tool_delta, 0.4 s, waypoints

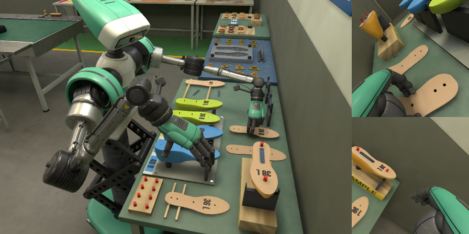R 16 470 504, 0 100 0, 97 0 -23, 96, tips 15 -12 123, 21 106 124, 4 106 125, -13 107 122, -28 104 102. L 342 774 1030, -1 100 -1, 22 1 97, 37, tips 15 -19 124, 23 -70 125, 6 -73 125, -10 -42 59, -21 -41 53. Base. Camera 802, -2 56 83, 100 3 0

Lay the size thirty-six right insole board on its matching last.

R500500500 L508496419500500500485t503473493i499511497m499513495r499499498l500500499 B500500500
